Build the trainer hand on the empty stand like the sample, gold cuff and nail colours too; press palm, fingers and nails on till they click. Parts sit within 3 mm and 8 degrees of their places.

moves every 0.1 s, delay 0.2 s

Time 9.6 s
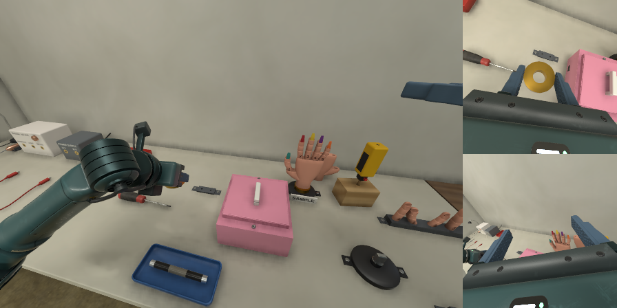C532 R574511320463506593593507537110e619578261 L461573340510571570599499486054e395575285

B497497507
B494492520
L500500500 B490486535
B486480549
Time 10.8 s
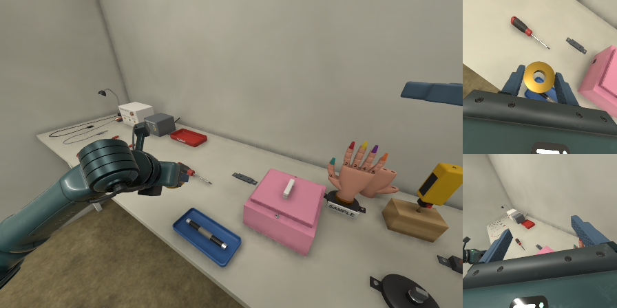C532 R574510320463506593593507537110e619578261 L460573341510570570599499486054e395575285

B488483543
B492489528
B496495513
hold
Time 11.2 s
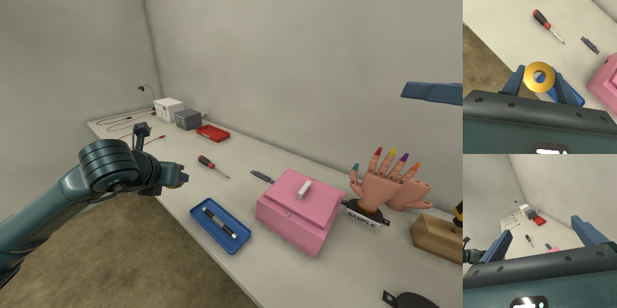C532 R574511320463506593593507537110e619578261 L460573341510570570599499486054e395575285

hold
hold
hold
R508504507496499498492
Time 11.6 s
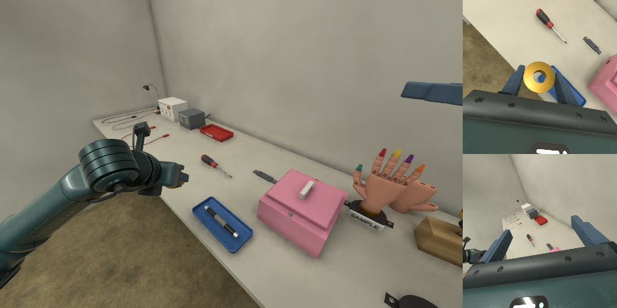C532 R574511320463506593593507537110e619578261 L460573341510571570599499486054e395575285

R517509516492498495477
R526514524488497492500
R531516528485496490476
R534517530484496489500
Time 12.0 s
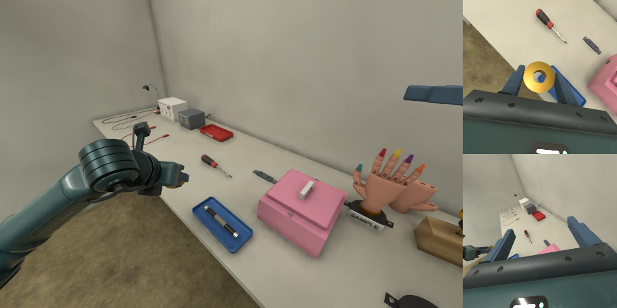C532 R580514326461518590592505539089e621575260 L461573341510570570599499486054e395575285

R534517530484496489484
R533516528484496490500e513464497
R533515526484497490494e509464503
R533514523484497490500e504468510
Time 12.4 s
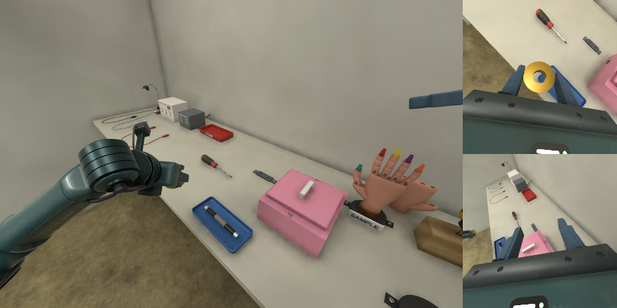C532 R594521338460544580590501544064e627561257 L460573341510570570599500486054e395575285

R533513521485497489500e497474522
R533512519485497489500
R531512518484496489500
R530511517483496489500e486475531
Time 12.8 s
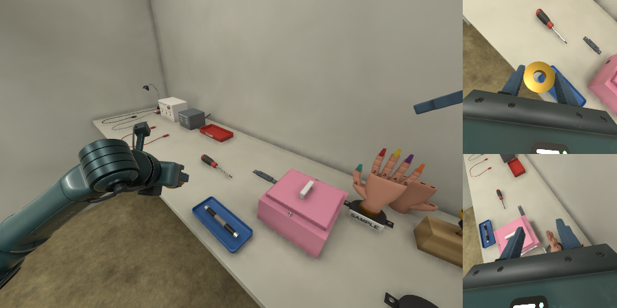C532 R608526347465566566588498548059e627550265 L460573341510571570599500486054e395575285

R529511516484496489497e487469525 Le501500500
R529514514484497489500e487469519
R530518512484497489500e486470518
R529525510484496489500
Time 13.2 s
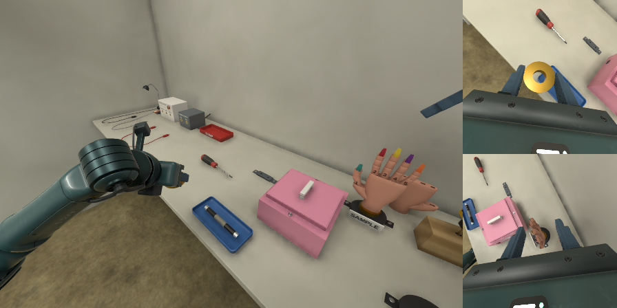C532 R620531354473585546584497554056e621538276 L461573341510571570599500486054e395575285

R528532508485496489500
R525543504485497489500
R523550500486497490500
R521555498487497491500
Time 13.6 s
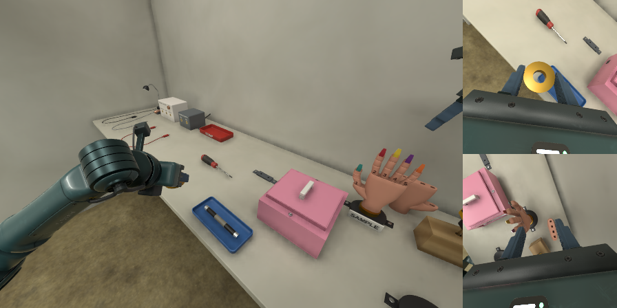C532 R632544356485596524581498559056e615531284 L461573341510571570599499486054e395575285

R519556497488497492500
R517555497489497492500
R516553496490498493500
R511544497494499495500
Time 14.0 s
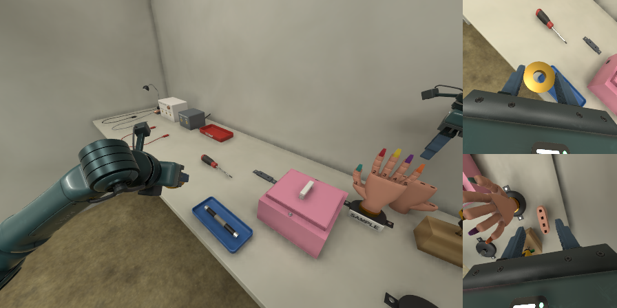C532 R640568355496600506578500563056e613536287 L461573341510571570599499486054e395575285

R505533499497499498500
R502518500
hold
hold
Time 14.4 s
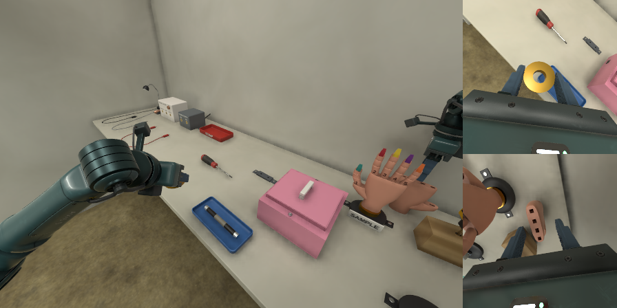C532 R643582355500600500577500564056e612542288 L460573341510571570599499486054e395575285

hold
hold
R498508496
R496516492500501499500
R497523492
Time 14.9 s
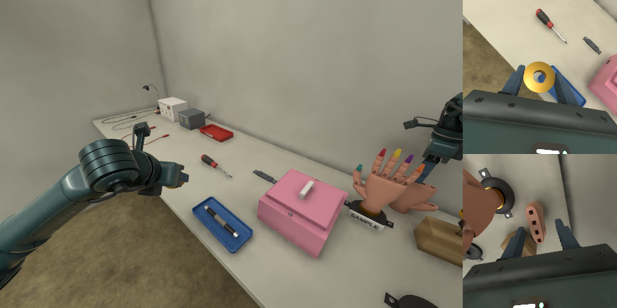C532 R643582355500600500577500564056e613543287 L460573341510571570599499486054e395575285

R498523496
R499521499
R500516500
R501509500
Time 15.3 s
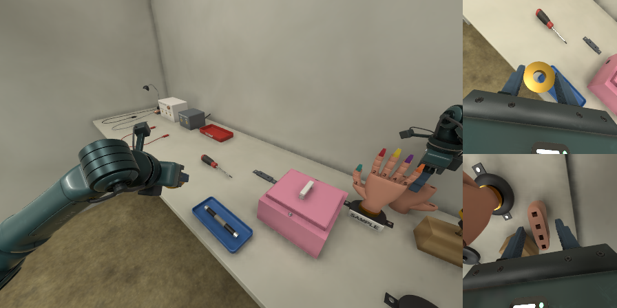C532 R642591352501600500577499563056e617549282 L460573341510571570599499486054e395575285

hold
hold
R500500500500500500460
R500500500500500500460
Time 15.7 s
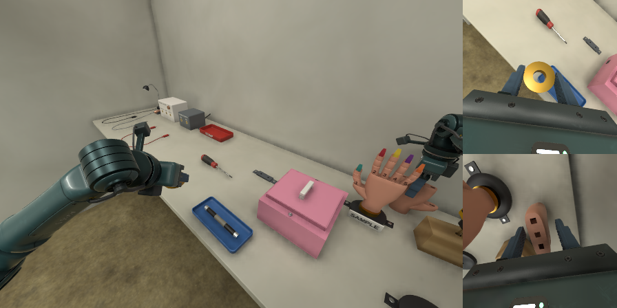C532 R642595352501600500577500563056e617550282 L460573341510571570599499486054e395575285

R500500500500500500460
R500500499500500500460
R500500499500500500464
R500500500
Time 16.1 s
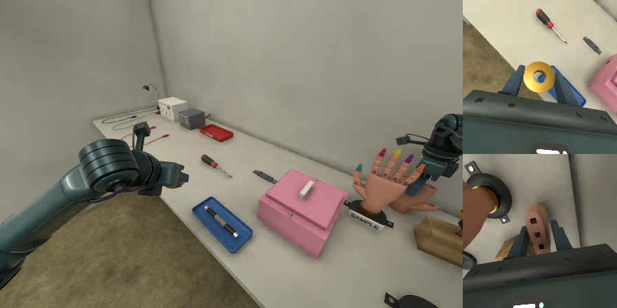C532 R642595352501600500577500563032e617550282 L460573341510571570599499486054e395575285

hold
hold
R500487500
R500472500501501500500
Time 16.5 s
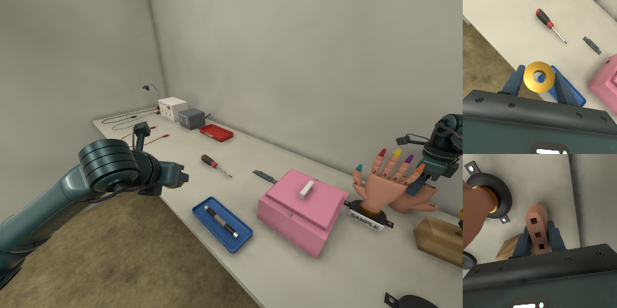C532 R642595352501600500577500563028e617550282 L461573341510571570599499486054e395575285

R502457501502503499500
R504448501503506498500
R505443502505510497500
R505443502507512496500
